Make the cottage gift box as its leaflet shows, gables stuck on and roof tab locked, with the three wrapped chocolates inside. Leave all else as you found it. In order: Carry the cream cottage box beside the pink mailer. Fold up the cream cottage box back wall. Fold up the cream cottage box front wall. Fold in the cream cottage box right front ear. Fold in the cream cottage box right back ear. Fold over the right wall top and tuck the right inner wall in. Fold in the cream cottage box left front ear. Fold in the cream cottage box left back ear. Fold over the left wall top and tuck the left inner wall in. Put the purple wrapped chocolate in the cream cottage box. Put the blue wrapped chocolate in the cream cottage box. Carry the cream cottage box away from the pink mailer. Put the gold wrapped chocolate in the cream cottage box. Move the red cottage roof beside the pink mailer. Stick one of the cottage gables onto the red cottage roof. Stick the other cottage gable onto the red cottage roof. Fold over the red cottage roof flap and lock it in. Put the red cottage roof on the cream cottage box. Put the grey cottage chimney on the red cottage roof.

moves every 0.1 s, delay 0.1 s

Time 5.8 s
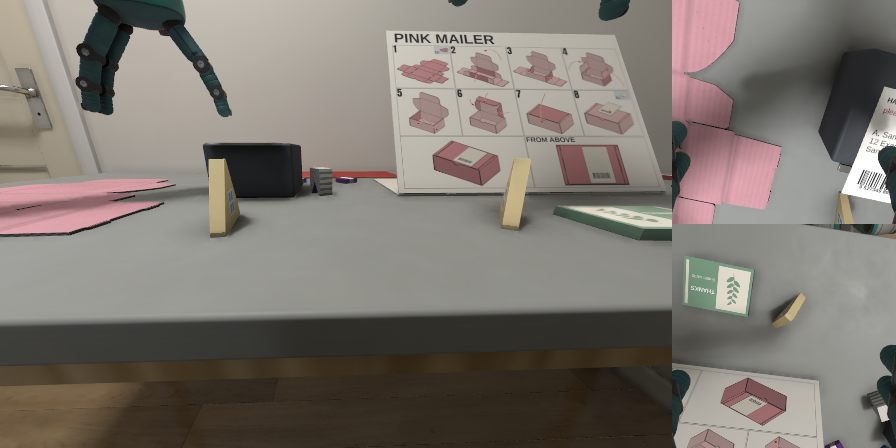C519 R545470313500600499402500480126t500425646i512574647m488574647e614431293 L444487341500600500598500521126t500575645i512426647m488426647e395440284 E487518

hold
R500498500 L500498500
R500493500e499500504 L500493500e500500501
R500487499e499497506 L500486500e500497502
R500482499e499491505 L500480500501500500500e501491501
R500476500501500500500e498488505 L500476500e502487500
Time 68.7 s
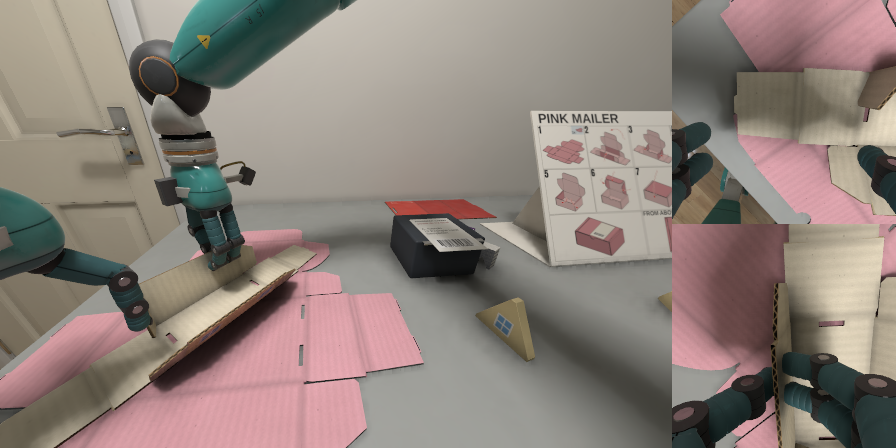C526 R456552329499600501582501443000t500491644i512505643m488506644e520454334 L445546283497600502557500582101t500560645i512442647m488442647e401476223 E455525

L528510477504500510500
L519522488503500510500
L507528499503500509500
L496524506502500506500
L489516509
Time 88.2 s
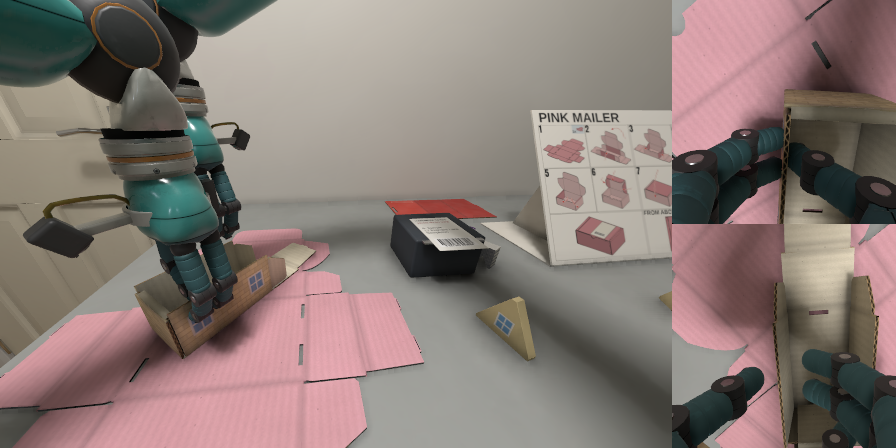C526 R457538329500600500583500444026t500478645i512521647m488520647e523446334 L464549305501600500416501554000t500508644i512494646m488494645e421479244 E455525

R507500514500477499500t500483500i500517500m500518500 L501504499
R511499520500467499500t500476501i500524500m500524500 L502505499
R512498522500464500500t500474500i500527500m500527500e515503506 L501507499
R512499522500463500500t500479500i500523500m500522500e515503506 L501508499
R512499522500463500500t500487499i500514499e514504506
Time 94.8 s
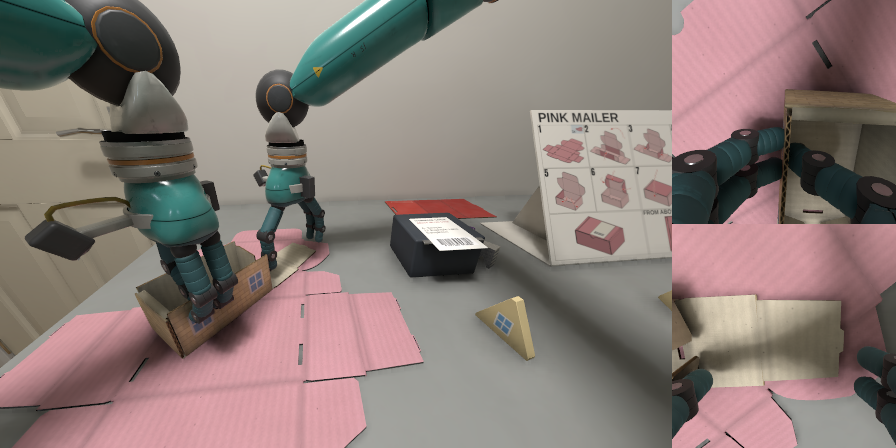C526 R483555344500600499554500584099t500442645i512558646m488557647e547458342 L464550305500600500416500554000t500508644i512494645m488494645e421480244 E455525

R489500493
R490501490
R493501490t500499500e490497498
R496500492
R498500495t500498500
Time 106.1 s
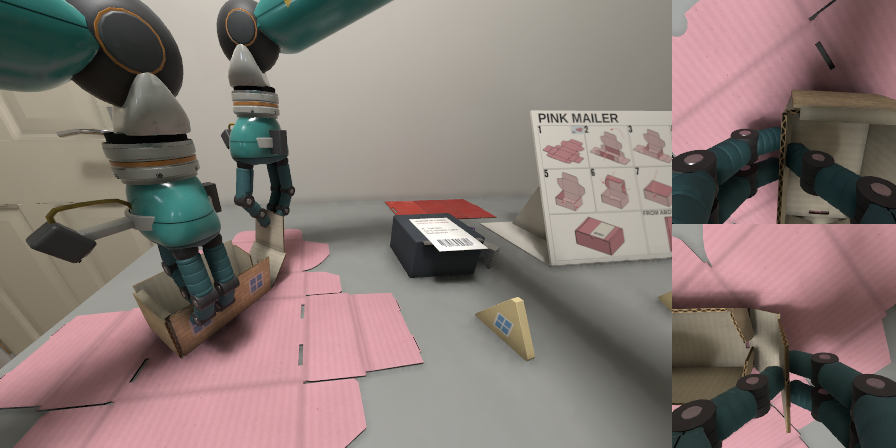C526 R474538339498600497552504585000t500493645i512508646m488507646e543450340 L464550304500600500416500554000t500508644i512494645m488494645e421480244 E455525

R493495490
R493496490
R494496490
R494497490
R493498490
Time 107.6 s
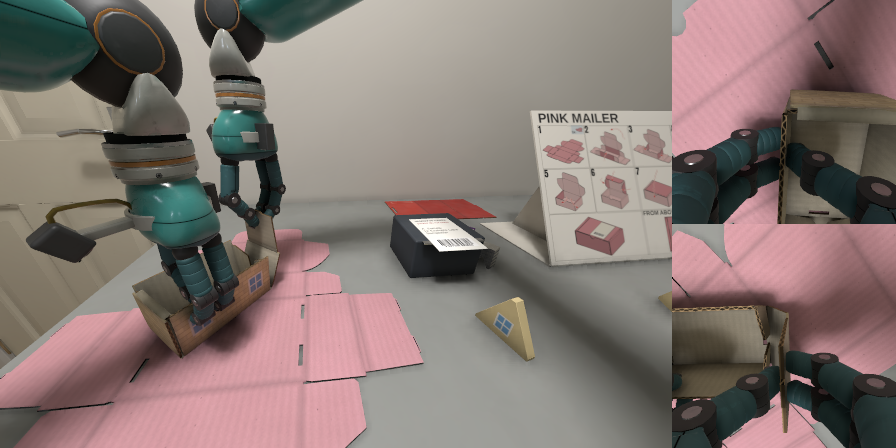C526 R472537336499600496553504585000t500493645i512507646m488507646e541448339 L464550305500600500416500554000t500508644i512494645m488494645e421480244 E455525

hold
R499501500500500500500t500516492i500488495m500488495
Rt500506497i500496498m500496498
Rt500499500i500501500m500501500
R500501500t500498500i500502500m500502500
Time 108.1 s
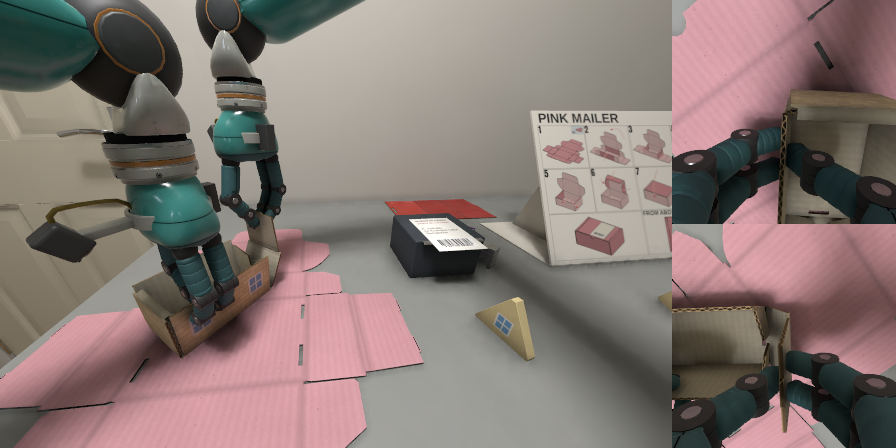C526 R472537336499600497553503585000t500492646i512508646m488508646e541449339 L464550305500600500416500554000t500508644i512494645m488494645e421480244 E455525

Rt500497500i500503500m500503500
Rt500497500i500504500m500504500
Rt500487499i500512500m500512500
Rt500480499i500519500m500519500
Rt500481500i500519501m500518501
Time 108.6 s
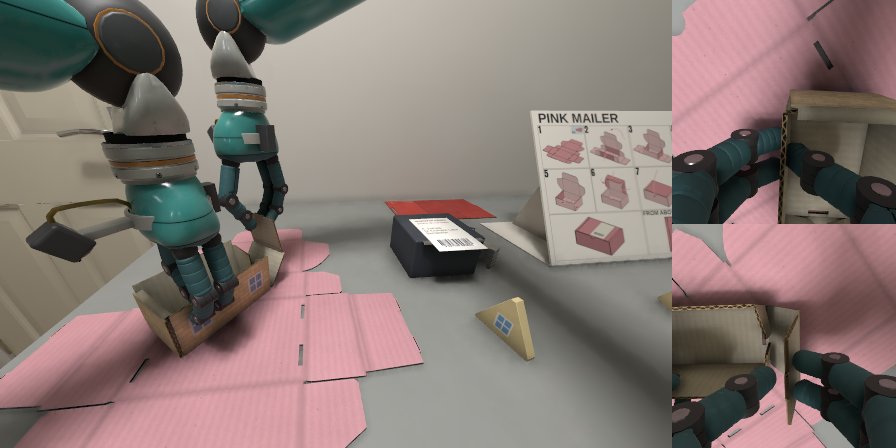C526 R472537335499600497553504585017t500483645i512517646m488516646e541449339 L464550305500600500416500554000t500508644i512494645m488494645e421480244 E455525

Ri500512500m500512500
hold
hold
Rm500501500
hold
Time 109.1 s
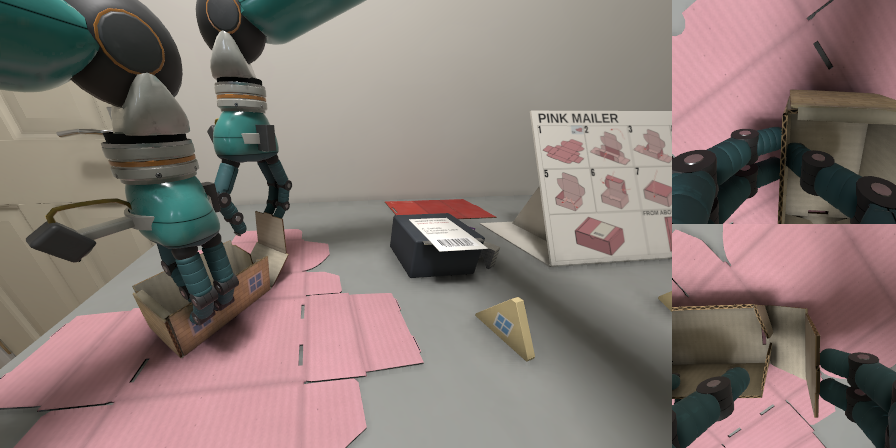C526 R472537335499600497553504585047t500467646i512532646m488532646e541449339 L464550305500600500416500554000t500508644i512494645m488494645e421480244 E455525

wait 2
R500500501
R499495500
R498489499
R498486498
R499487499
R500488501e502492498
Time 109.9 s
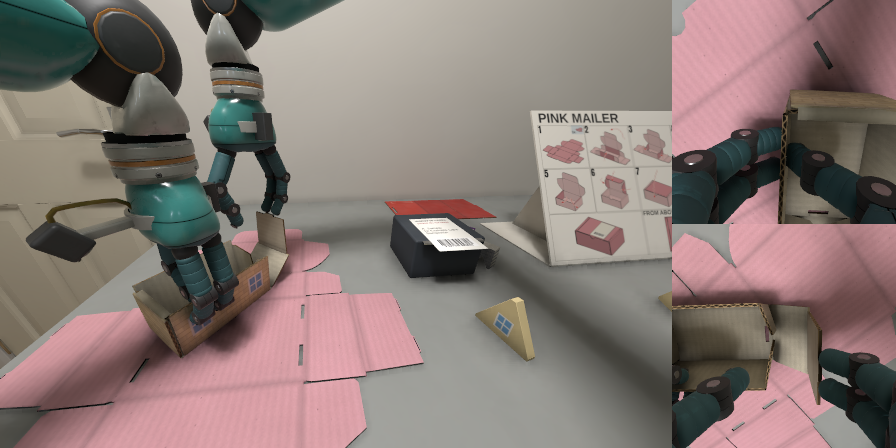C526 R471533335499600497553503585048t500467646i512532646m488532646e541447339 L464550305500600500416500554000t500508644i512494645m488494645e421480244 E455525

R501490503499500501500e504493499
R503493508498500502500 Lt500483492i500517492
R507498513496500502500
R510500518495500503500 Lt500481490i500516493m500514494
R512504521494500503500
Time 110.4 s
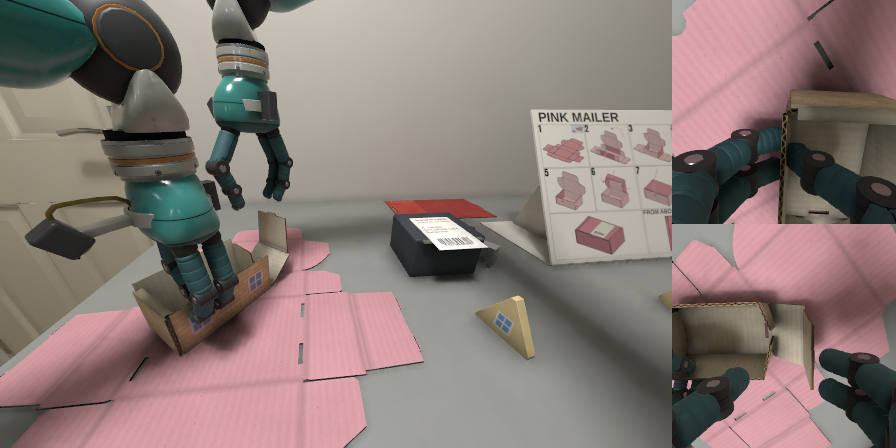C526 R473528338496600494553507585048t500467646i512532646m488532646e545444339 L464549305500600500416500554000t500508644i512494645m488494645e421480244 E455525

R513506523494500503500
R513506523494500503500
R513506523494500504500
R512505522494500504500
R508504514496500502500
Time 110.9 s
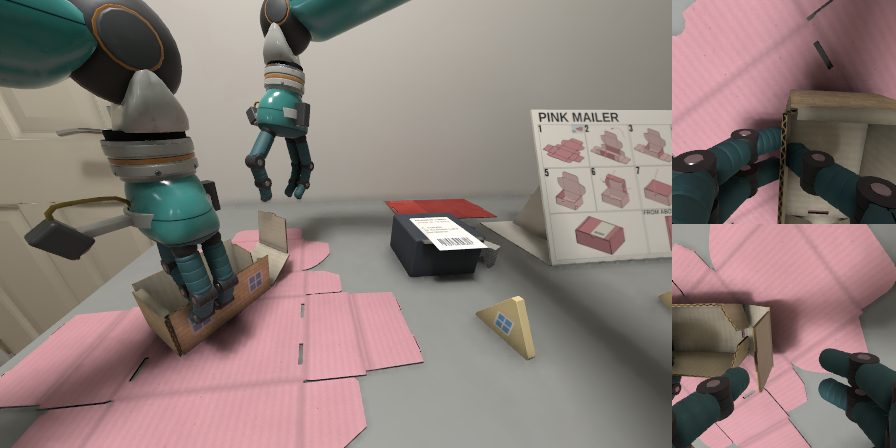C526 R480530349490598483552520583048t500467646i512532646m488532646e554450341 L464550305500600500416500554000t500508644i512494646m488494645e421480244 E455525

hold
hold
hold
hold
R501509503501500499500t500496500i500504500m500504500
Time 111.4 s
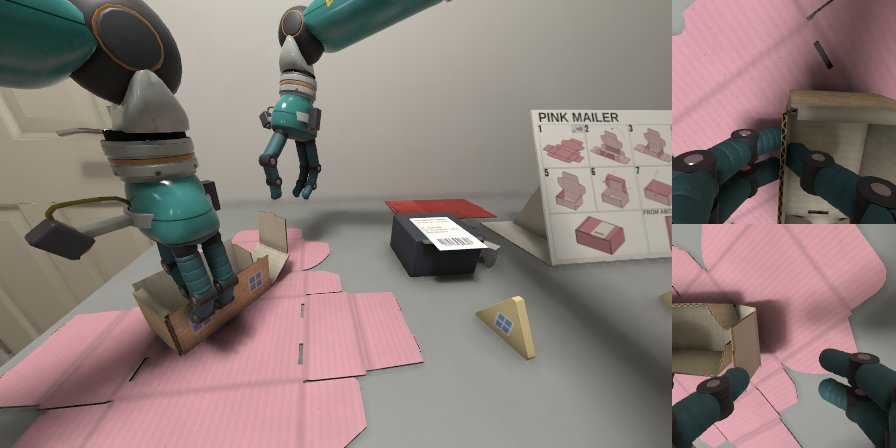C526 R482531352488597479551524582048t500467646i512532646m488532646e556452341 L464550305500600500416500554000t500508644i512494646m488494645e421480244 E455525

R501518505502500499500t500491500i500509500m500509500
R501521505502500499500
R501519504e494505501
R500517501
R498515498
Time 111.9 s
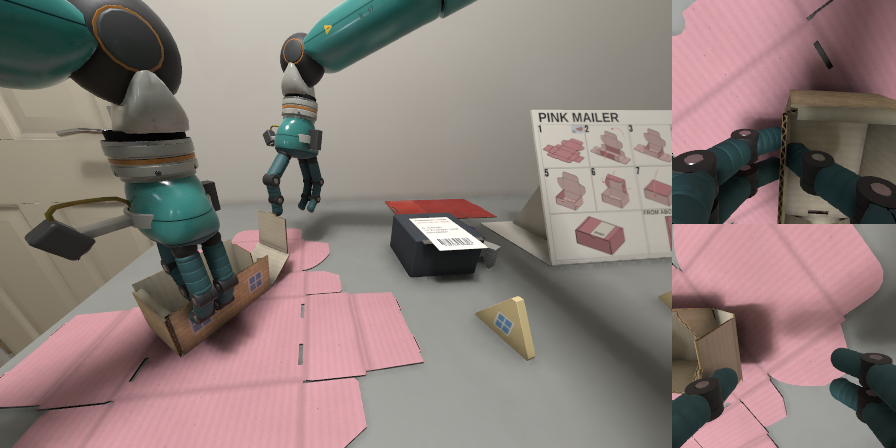C526 R483540354489598482552521583064t500459646i512540646m488540646e554454342 L464550305500600500416500554000t500508644i512494646m488494645e421480244 E455525

R497512496t500499500
R496507494
R494504491
R493503490
R493502489499500500500
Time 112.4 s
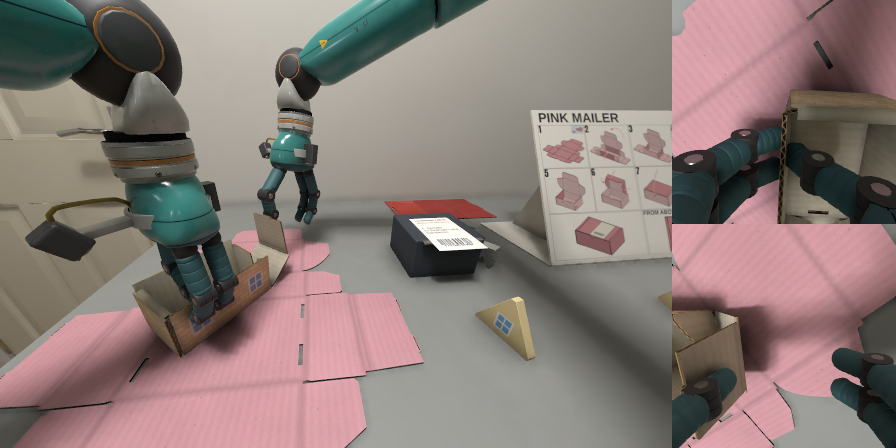C526 R481544350489598482552521583065t500458646i512541646m488540646e552456342 L464550305500600500416500554000t500508644i512494646m488494645e421480244 E455525

R493502489
R493503490499500501500
R493503490498500501500
R493505490498500501500
R493506490498500501500
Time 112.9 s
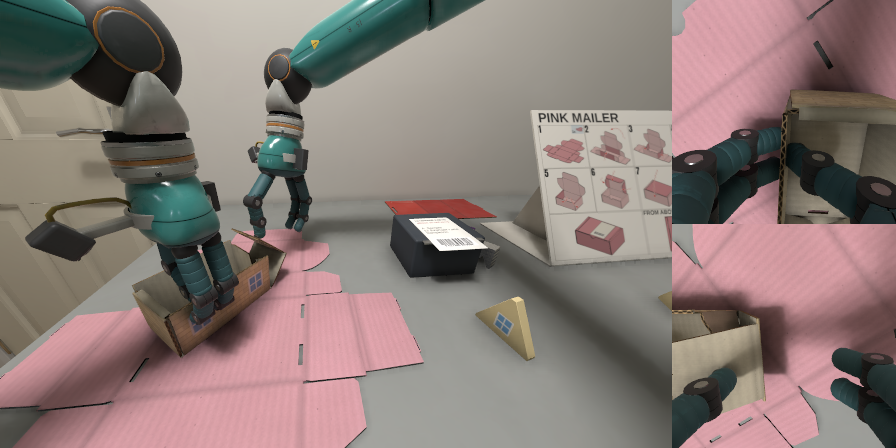C526 R477545344488597479551524582065t500458646i512541646m488540646e550457342 L464550305500600500416500554000t500508644i512494646m488494645e421480244 E455525

R494507490497500502500
R494507491497500502500
R494507491497500502500t500499500
R494508491497500502500
R496508493495500503500
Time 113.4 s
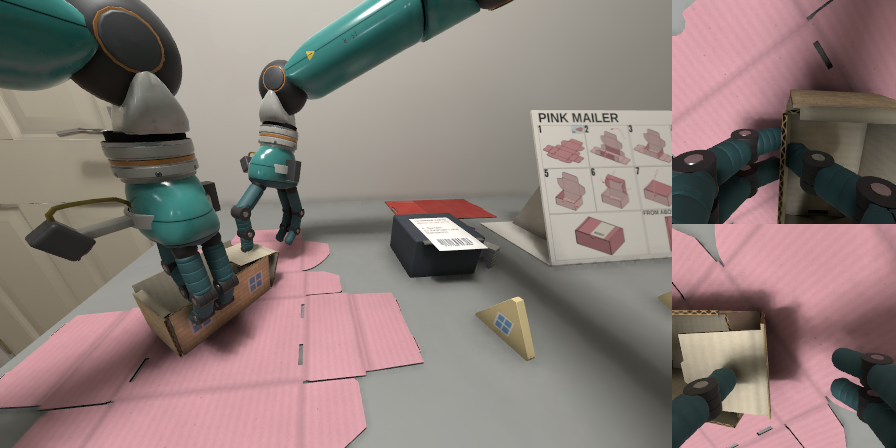C526 R474549339484595475551530581065t500458646i512541646m488540646e549460342 L464550305500600500416500554000t500508644i512494646m488494645e421480244 E455525

R497509495492500504500 Lm500515493
R498509498490500505500
R498508499490500506500
R499506500494500504500
hold
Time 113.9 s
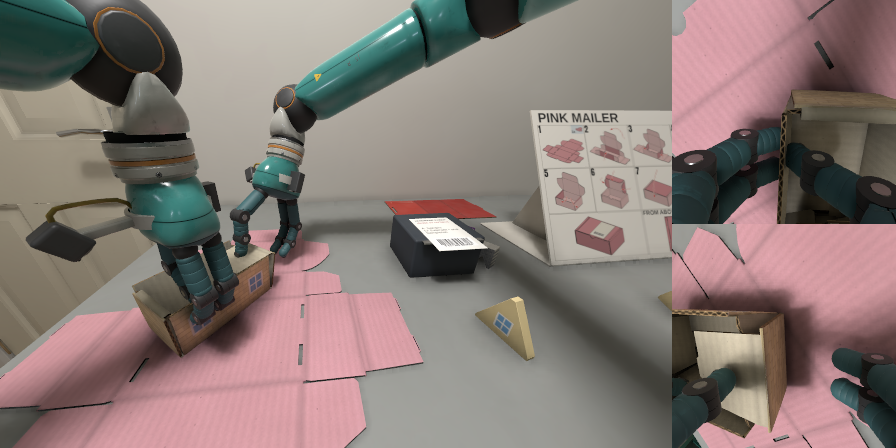C526 R472551336475588460547547575066t500458645i512541646m488540646e551467343 L464550305500600500416500554000t500508644i512494646m488494645e421480244 E455525

hold
R499503499499500500500i500496500m500496500
R498504498497500501500i500488500m500489500
R498503497496499502500t500506500i500496500m500496500
R498502497497499502500e499501500
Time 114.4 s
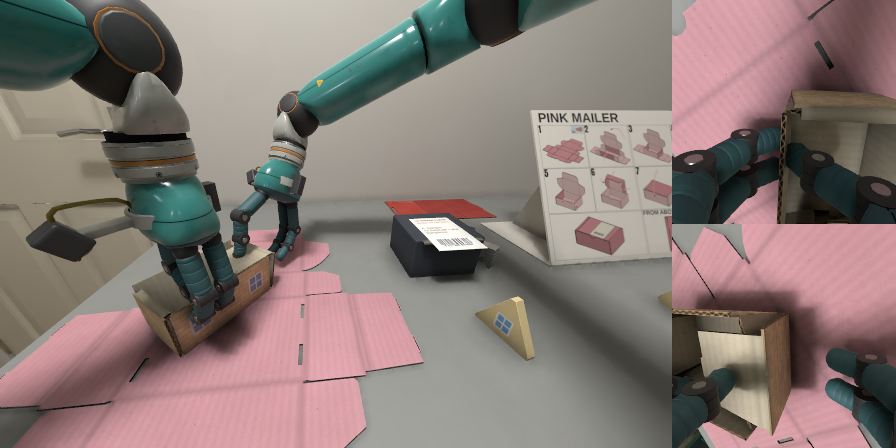C526 R471552336474586457546551573060t500458645i512534646m488535647e551469343 L464550305500600500416500554000t500508644i512494646m488494645e421480244 E455525

R498501497497500502500t500509500i500499500m500498500
R498501497497500502500i500497500
R498501497497500501500t500506500i500496500m500496500
R498501496498500501500t500506499i500495499m500496499
R497501496t500505499i500495499m500495499
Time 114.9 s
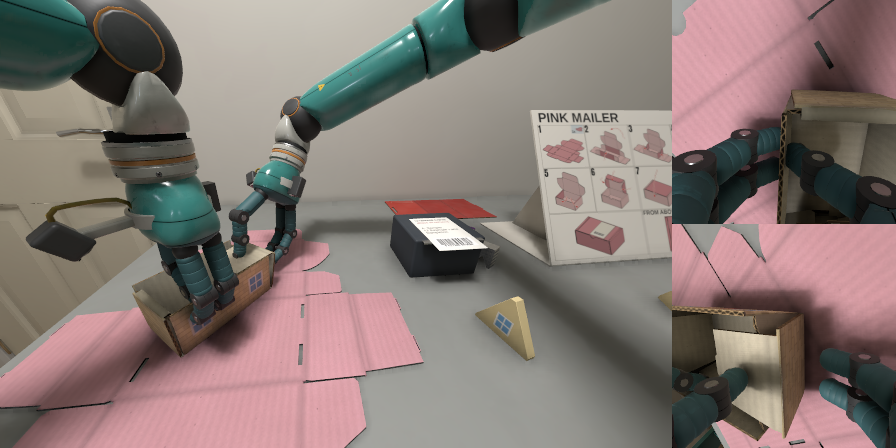C526 R470551334470582452544557570048t500467645i512532646m488532647e552470343 L464550305500600500416500554000t500508644i512494646m488494645e421480244 E455525

R497500495t500504500i500496500
R496500494501500498500t500503500i500497500m500497500
R496500495503500497500t500503500i500497500m500497500
R495501494506500496500t500498502i500501501m500501501
R495501492507500496500t500496502
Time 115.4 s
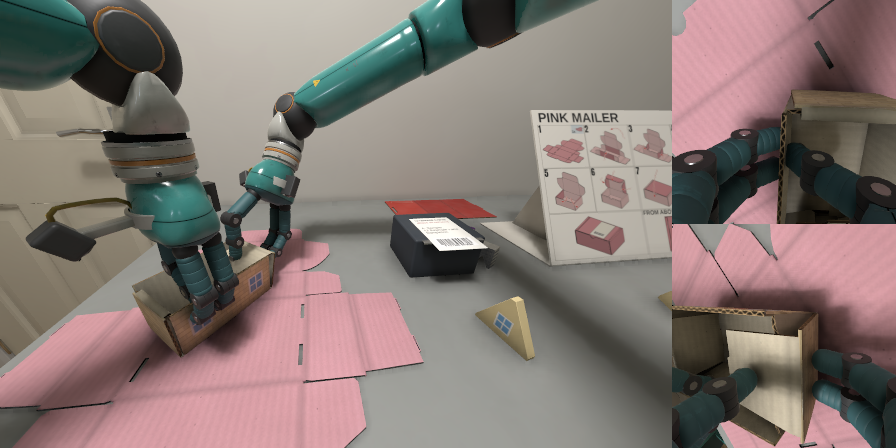C526 R469550331472584454545554571036t500473644i512527646m488527646e550469343 L464550305500600500416500554000t500508644i512494646m488494645e421480244 E455525

R496498493t500495502i500502501
R497495496500499500500i500501500m500501500
R498494499497500502500
R499495500495500503500
hold
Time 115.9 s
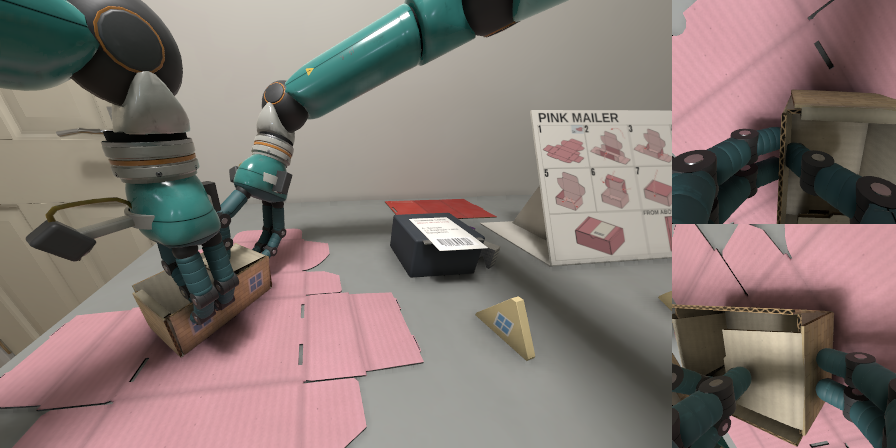C526 R467548328473585455545552572045t500468646i512530647m488530647e549466343 L464550305500600500416500554000t500508644i512494646m488494645e421480244 E455525

R499500500500500500500t500501500
R498502499507500495500i500498500
R497504497514500491500i500498499m500498500
R497505497517500490500t500501499i500498499
R498505497517500489500i500498499
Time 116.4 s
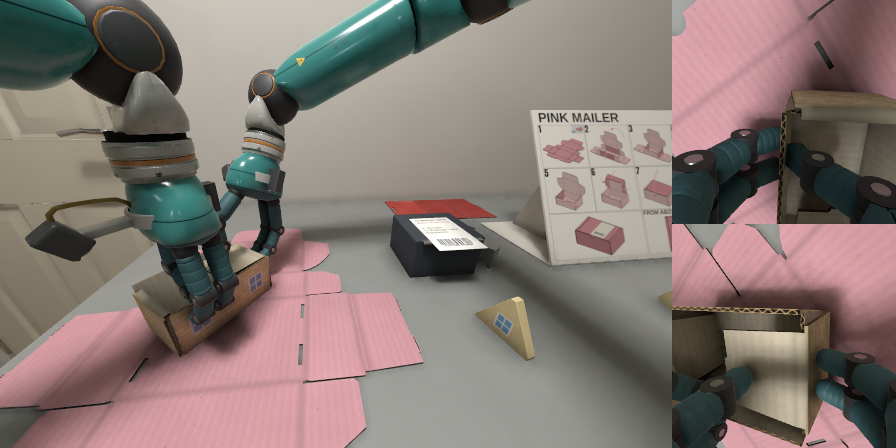C526 R467549327480592466549540578043t500469646i512530647m488530647e546463343 L464550305500600500416500554000t500508644i512494646m488494645e421480244 E455525

R498505498517500489500i500498500e471479492
R498504498515500491500e472481491
R498502499510500495500
hold
R500501501
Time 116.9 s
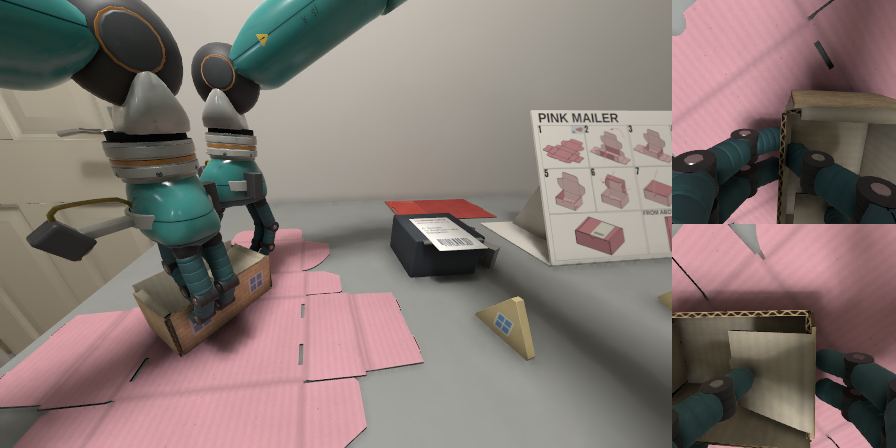C526 R466551327494599490552512584042t500470645i512529646m488529647e533453339 L464550305500600500416500554000t500508644i512494646m488494645e421480244 E455525

hold
hold
R499498502503500498500t500504500m500495500
R498497502506501496500i500500501
R498502502505501496500t500504500m500498500
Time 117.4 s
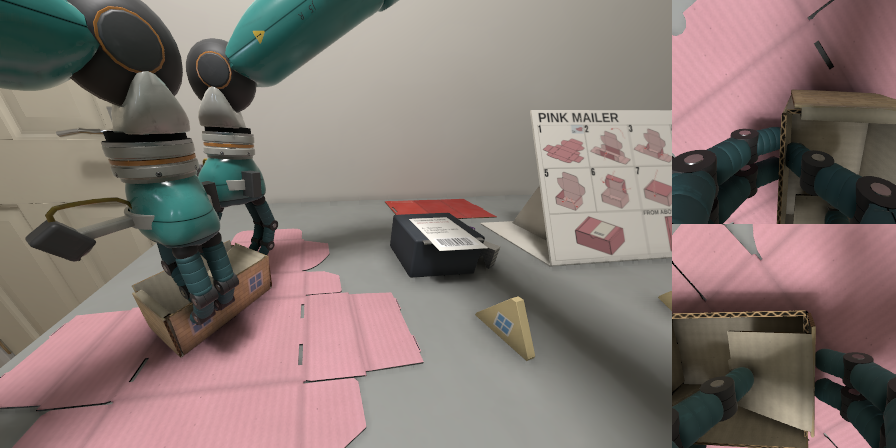C526 R466550327496600493553508585040t500471645i512528646m488527647e532453339 L464550305500600500416500554000t500508644i512494646m488494645e421480244 E455525

R499510501503500498500t500504500m500500499
R500514502502500499500t500504500i500500499
R501514502502500499500t500500501i500498499m500498500
R501512502502500498500t500503499i500494498m500495499
R500509503502500498500i500495499
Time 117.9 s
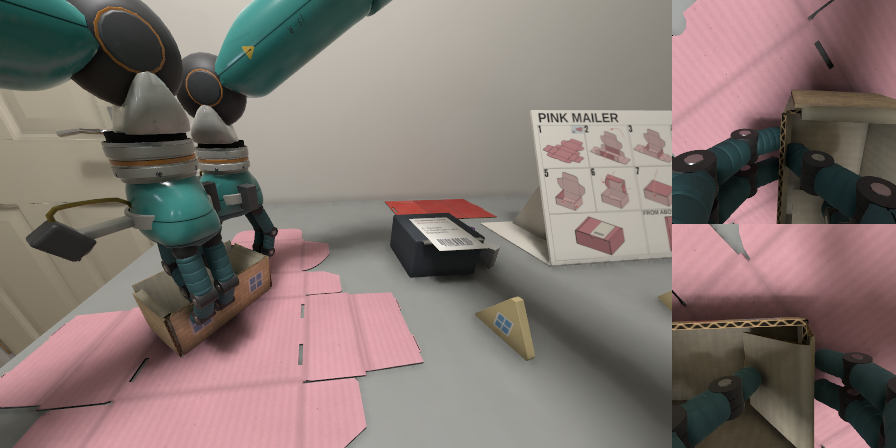C526 R466555328499600498553502585035t500475646i512528646m488526646e528454338 L464550305500600500416500554000t500508644i512494646m488494645e421480244 E455525

R500506503t500505498i500495499m500495499
R501504503i500497500
R501502503t500503500
R501501503i500498500m500498500
R501501503t500503500
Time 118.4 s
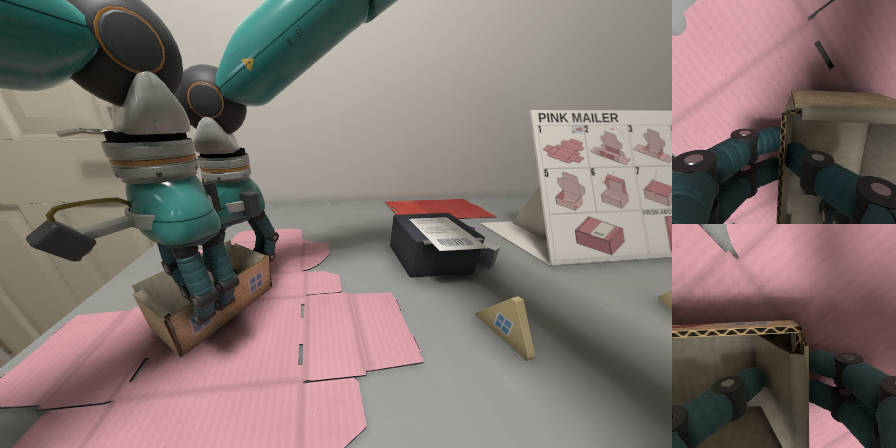C526 R467557329501600500553500585025t500479644i512522646m488520645e527455337 L464550305500600500416500554000t500508644i512494646m488494645e421480244 E455525

R501501503i500498500m500498500
R501501503498500501500t500504499i500498500m500498500
R501501504497500502500
R502501504496500502500t500505499
R502500504497500502500m500499500
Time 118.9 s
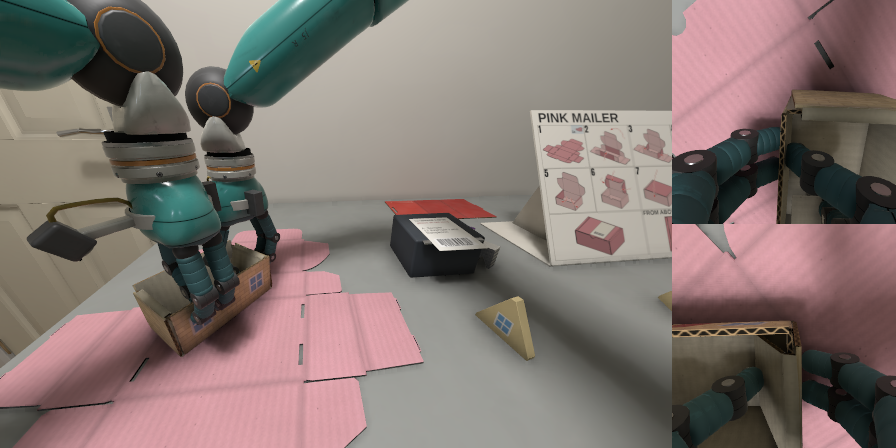C526 R467557330499600496553504585024t500478645i512519645m488518645e529456338 L464550305500600500416500554000t500508644i512494646m488494645e421480244 E455525

R501500503498500502500i500499500
Rt500507498i500498500m500498500
Rt500508498i500497500m500497500
R500501501t500509497i500497499m500497499 L500500501
Rt500510497i500496499m500496499
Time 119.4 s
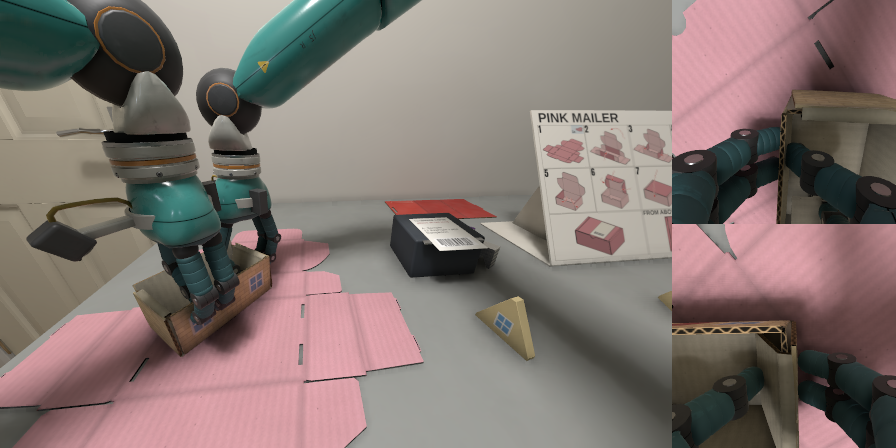C526 R468557330496600494553507584021t500479645i512517645m488516646e531456339 L464550305500600500416500554000t500508644i512494646m488494645e421480244 E455525

R500500501t500510497i500496499m500495499
Rt500511497i500495499m500494499
Rt500511496i500494498m500493497
R500500500501500499500t500512496i500492498m500491497
R500500500504500498500t500513496
R500500500506500497500t500514495i500491497m500490497
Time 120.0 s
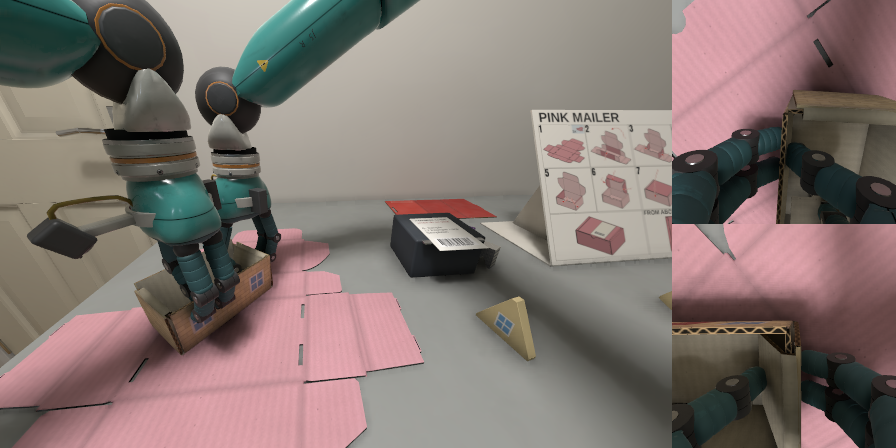C526 R468556330497600495553506585019t500480645i512517645m488516646e531456339 L464549305500600500416500554000t500508644i512494646m488494645e421479244 E455525

R501500500t500515495
Rt500516494i500490496m500489496
R501501501
Rt500517493i500488496m500487495
R500501501499500500500
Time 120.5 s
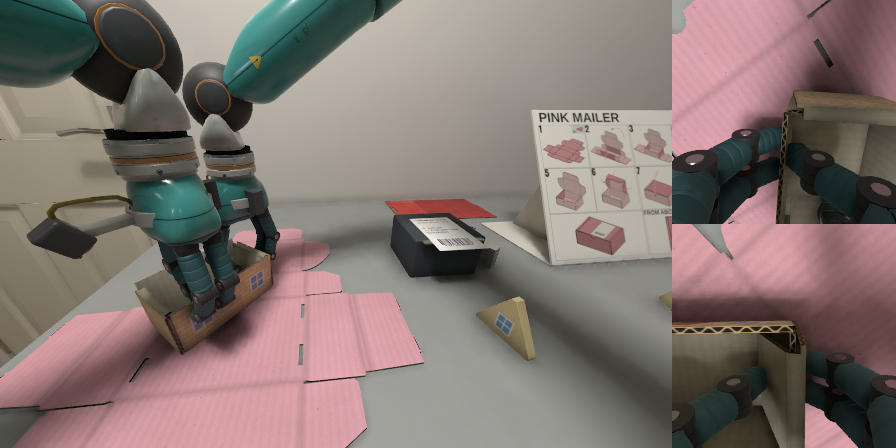C526 R468556330499600500553501585018t500481645i512517646m488516646e529455338 L464549305500600500416500554000t500508644i512494646m488494645e421480244 E455525

R501501501494500503500t500518492i500487495m500486494
R502501502488500507500
R502501503486500508500t500520491i500486494m500485494 L500502500t500482491i500516492m500516492
R501501502488499508500
R499500500493499505500t500518492i500488496m500486495
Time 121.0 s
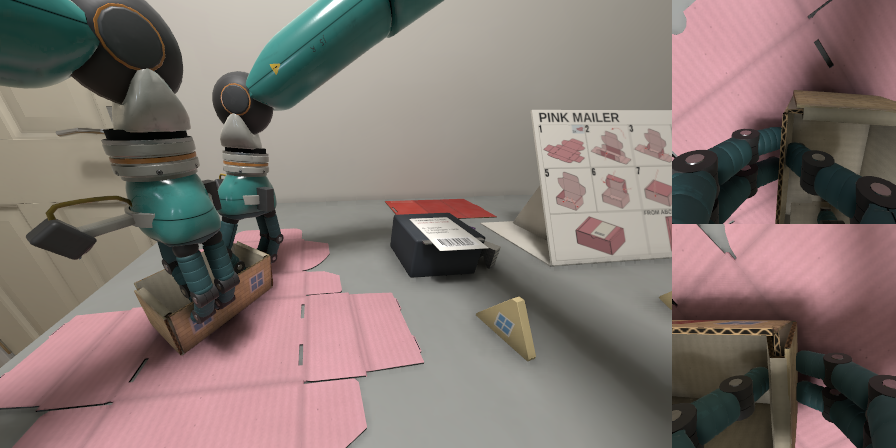C526 R468557330491599485553517583011t500485644i512513644m488513644e536459340 L464550305500600500416500554000t500508644i512494646m488494645e421480244 E455525

Rt500513495i500488496m500487495
Rm500486495
Rt500514494i500487496
Rt500515493m500485494
hold
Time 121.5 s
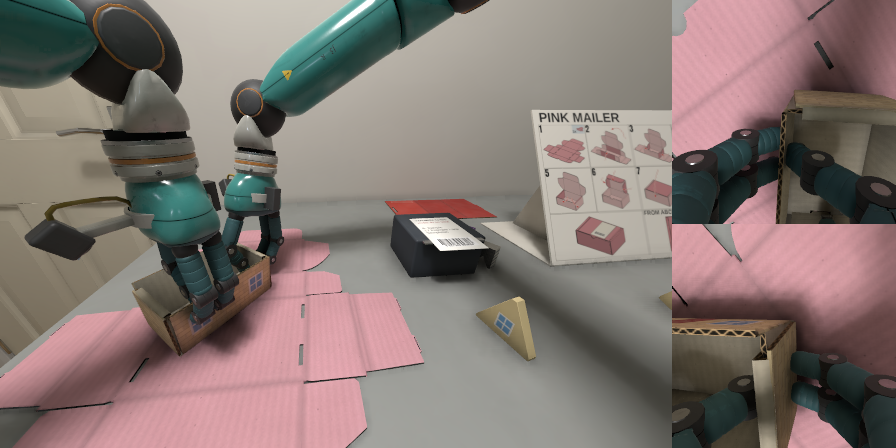C526 R468557331487597480551524582005t500489644i512511644m488511645e539461341 L464550305500600500416500554000t500508644i512494646m488494645e421480244 E455525

R500500498506500496500t500508496i500493497m500493497 L500499501t500490495i500509496m500508496
R499501497517500489500t500500499i500500499m500501500 L500496500t500499500i500501500m500501500
R498500497519500488500t500499500i500502500m500502500 L500494500t500501500i500499500m500499500
R498498499t500497500i500503500m500503500 L500494500t500502500i500497500m500497500
R500495501503501498500t500496500i500504500m500504500 L500492501t500503499i500496499m500496499
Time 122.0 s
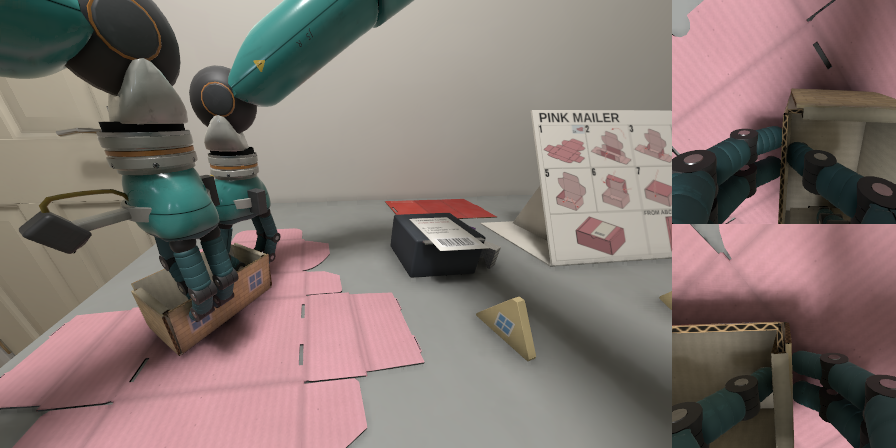C526 R468556330500600499553501585008t500487644i512513645m488512645e530456338 L464548305500600500416500554001t500510645i512492647m488492646e421479244 E455525

R501491501t500491501i500508501m500508501 L501487501t500508500i500490500m500492500
R500484500t500491501i500508501m500509501e503487498 L500479500t500511500i500489500m500489500
R500476499t500492501i500507501m500507501 L500471499t500508501m500491501
R500471499i500504501 L500473499
R501470500m500503501 L500487500t500502501m500497501
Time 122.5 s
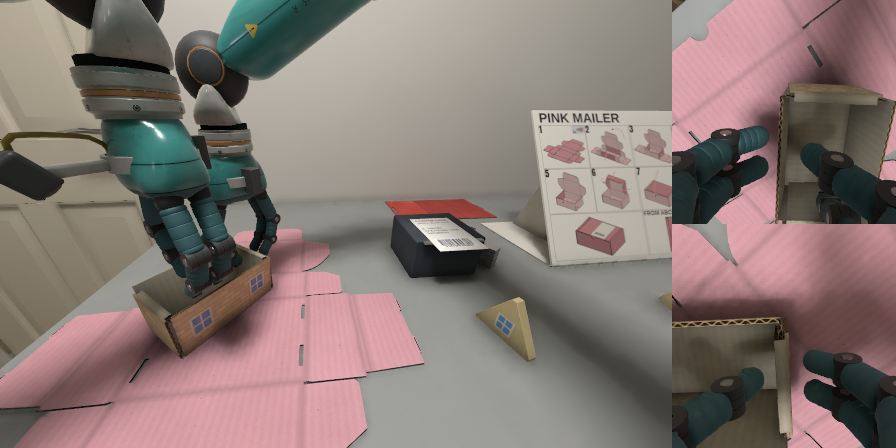C526 R468548331500600500553500585028t500477645i512522646m488522646e531451337 L464537305500600500416500554022t500521645i512481646m488481646e420474244 E455525

R501477500t500499501i500502501 Lt500501500i500499500
R500488500
hold
hold
hold
R515494507500510500500t500492500i500508500m500508500 L491492488
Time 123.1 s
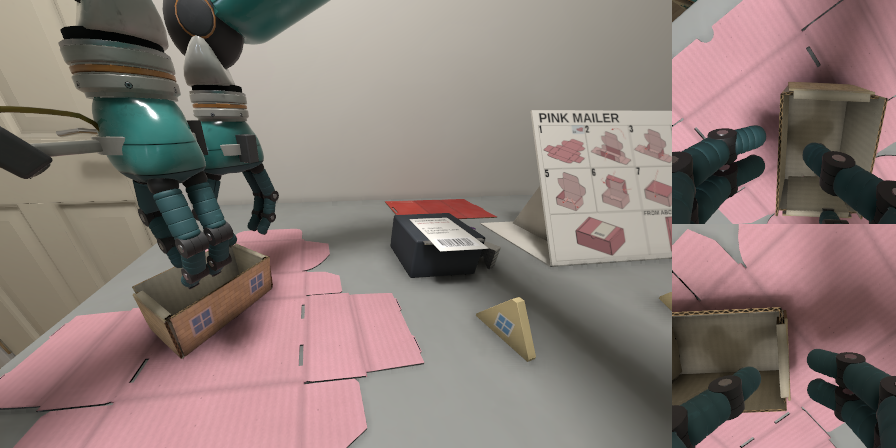C526 R468540331500600500553500585032t500475646i512524647m488524647e533446337 L464535305500600500416500554025t500522645i512480646m488479647e420472244 E455525

R531488514501520500500t500488500i500512500m500512500 L482484476
R541490518501525499500e538487503 L475485467
R547497519500526499500e540492502 L472492462
R549500521500525499500e545496501 L470495460
R549499522501522499500e545496498 L469494460
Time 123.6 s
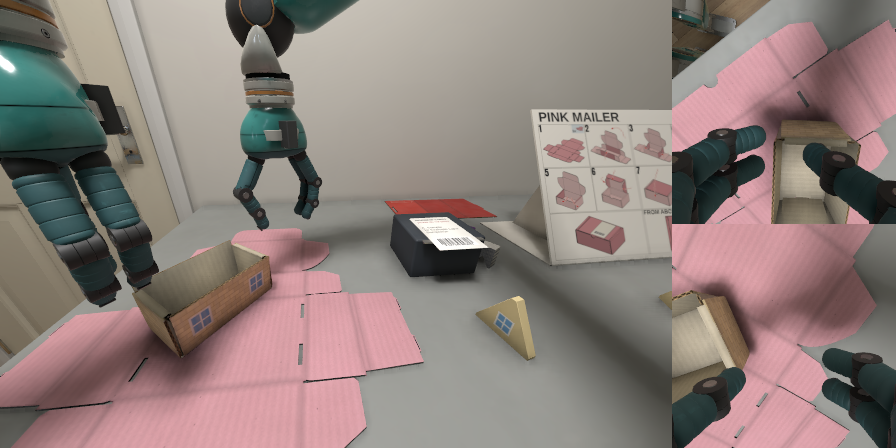C526 R485536337501600501579499561054t500464646i512535647m488535647e549441338 L454530291500600501416500554025t500522645i512480646m488479647e407468232 E455525

R550501521501520499500 L469496459
R550501521501520499500 L469496459
R550500522501520499500 L470494460
R551500522501520499500 L470495460
R550501521501519499500 L470495460
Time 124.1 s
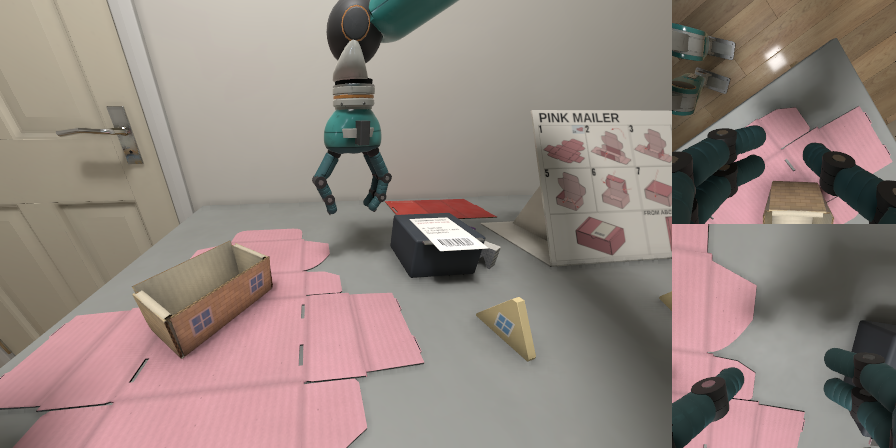C526 R512536349503600502597497525055t500463646i512536647m488535647e575442335 L436527270500600501416500554025t500522645i512480646m488479647e393466207 E455525

R550501521501519499500 L470495459
R550500522501520499500 L469495460
R550500522501520499500 L469494461
R549500522502520499500 L470494461
R550500521502519500500 L470495460
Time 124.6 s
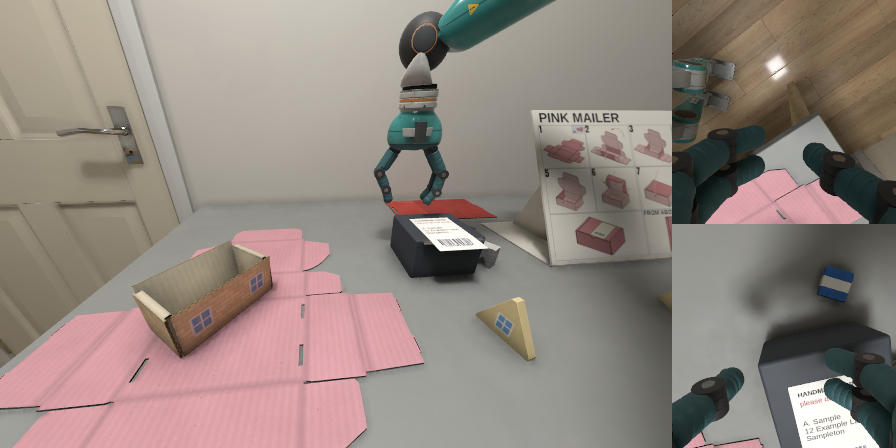C526 R540536360505600502599496488055t500463646i512536647m488535647e597446326 L419524248500600501416500554025t500522645i512480646m488479647e388462178 E455525

R549502521502519500500 L470495460e511484450
R548505521502520499500 L472495463
R545512520502522499500 L482497477
R543519519502523500500
R539528518502524500500 L499500500
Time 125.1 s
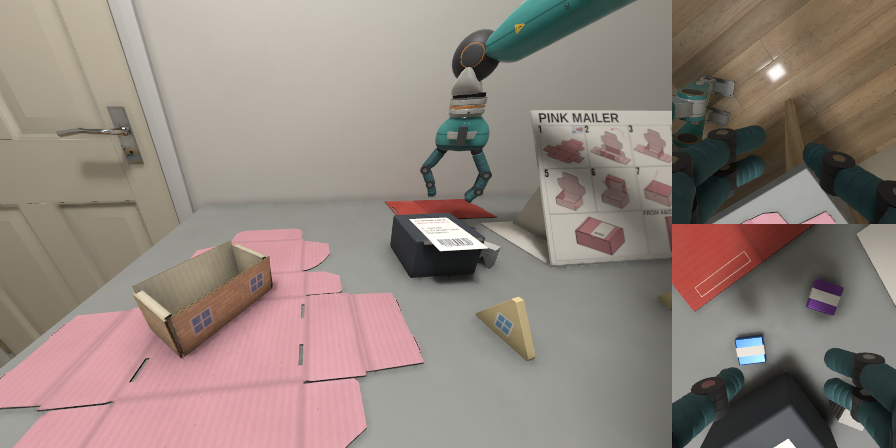C526 R567539371506600504587496451055t500463646i512536647m488535647e608449319 L404521229500600501416500554025t500522645i512480646m488479647e393455154 E455525

R535531516502523500500
R521520509502515500500
R507506503
hold
hold
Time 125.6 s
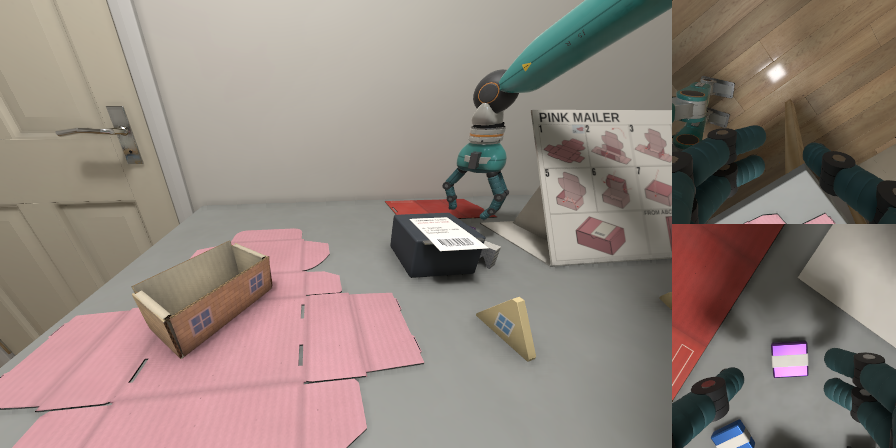C526 R582550377507600504567498426055t500463646i512536647m488536647e606449320 L404521228500600500416500554025t500522645i512480646m488479647e393455154 E455525

hold
hold
hold
R500500499
hold
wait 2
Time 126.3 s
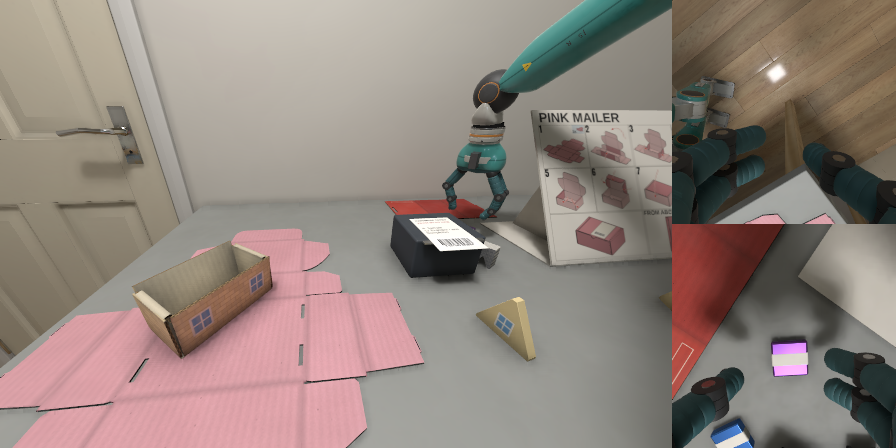C526 R581549377508600504567498426055t500463646i512536647m488536647e606449320 L404521228500600500416500554025t500522645i512480646m488479647e393455154 E455525

R500509497500499499500
R500519495
R500522496
R500520498
R500516500
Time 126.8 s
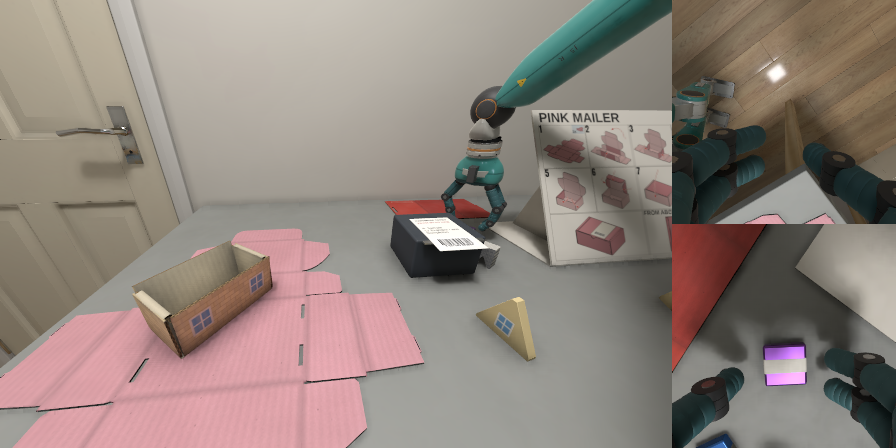C526 R581557375508600504568497427055t500463646i512536647m488536647e604450322 L404521228500600500416500554025t500522645i512480646m488479647e393455154 E455525

R500512500
R500506500
Rt500499500
hold
hold
R500502500t500508500i500492500m500492501
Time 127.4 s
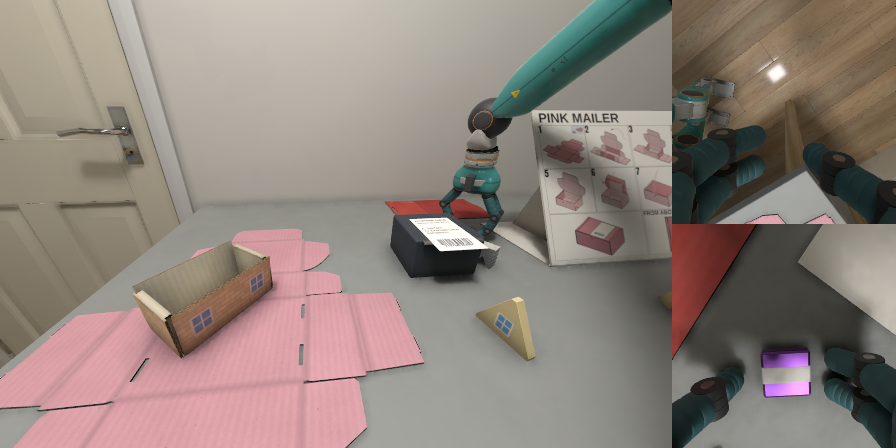C526 R581560376508600504568498427055t500463645i512536647m488536646e601451325 L404521228500600500416500554025t500522645i512480646m488479647e393455154 E455525

R500500500t500512500i500488500m500488500
Rt500512500i500488500m500488500
Rt500512500i500488500m500488500
Rt500511500i500489500m500488500
Rt500501500i500499500m500500499
